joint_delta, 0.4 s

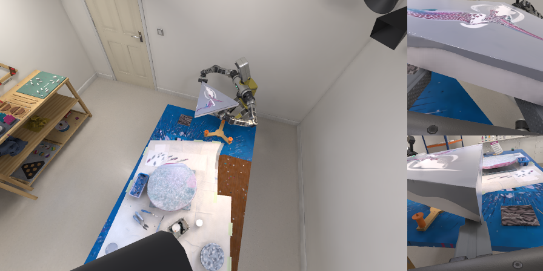R joints 59 60 -45 105 -52 41 -50, 503 -133 1022, 38 91 -15, 92 -37 8, 0. L joints 48 71 -28 90 -37 72 -65, 469 280 1019, 27 -93 -24, -96 -27 -5, 110. Torso joints 276. Base. Camera 1152 1414 2489, -24 -50 -83, -94 33 7

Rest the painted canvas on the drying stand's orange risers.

R508500500500498503508501 L512500498499500502506500 T490 B500500500
